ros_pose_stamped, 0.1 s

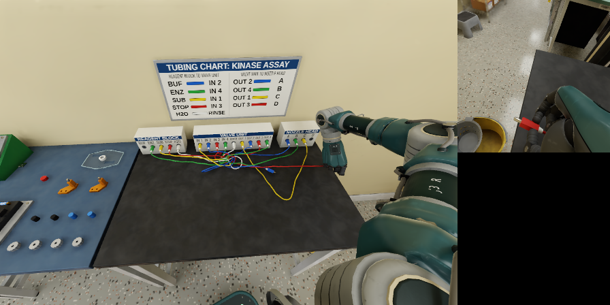R 344 -619 56, -4 -41 -91, -85 49 -18, 2, tips 18 35 106, 18 58 107, 6 46 63, -11 44 55, -22 42 50. Base. Head -24 46. Camera 126 -39 600, 63 -28 -72, -40 -91 0
pose: {position: {x: 0.3437, y: -0.6190, z: 0.0557}, orientation: {x: 0.475, y: -0.855, z: 0.170, w: 0.120}}
gripper: {position: 0.0020}
thumb: {thumb_x: 0.0177, thumb_y: 0.0349, thumb_z: 0.1060}
index: {index_x: 0.0184, index_y: 0.0582, index_z: 0.1068}
middle: {middle_x: 0.0062, middle_y: 0.0457, middle_z: 0.0627}
ring: {ring_x: -0.0105, ring_y: 0.0437, ring_z: 0.0552}
little: {little_x: -0.0219, little_y: 0.0419, little_z: 0.0504}
base: {forward: 0.0000, left: 0.0000, turn_left: 0.000}
head: {pan: -0.416, tilt: 0.803}

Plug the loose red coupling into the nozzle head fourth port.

pose: {position: {x: 0.3438, y: -0.6239, z: 0.0556}, orientation: {x: 0.476, y: -0.855, z: 0.170, w: 0.120}}
gripper: {position: 0.0000}
thumb: {thumb_x: 0.0187, thumb_y: 0.0429, thumb_z: 0.1020}
index: {index_x: 0.0195, index_y: 0.0508, index_z: 0.1026}
middle: {middle_x: 0.0062, middle_y: 0.0457, middle_z: 0.0628}
ring: {ring_x: -0.0101, ring_y: 0.0436, ring_z: 0.0556}
little: {little_x: -0.0214, little_y: 0.0426, little_z: 0.0498}
base: {forward: -0.0001, left: 0.0002, turn_left: 0.000}
